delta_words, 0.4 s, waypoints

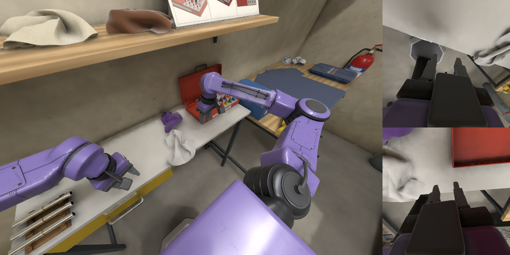R 71 465 477, -3 100 5, 73 -1 69, 36. L -217 454 167, 13 98 15, 62 -20 76, 44. Base. Head -38 48. Camera 556, 0 74 67, 100 0 0

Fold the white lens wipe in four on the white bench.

R left 53 down 16 near 61 tipnear 2 ccw 2 tipright 1 L right 73 down 14 away 67 tipaway 4 cw 9 tipright 3 close 5 B500500500
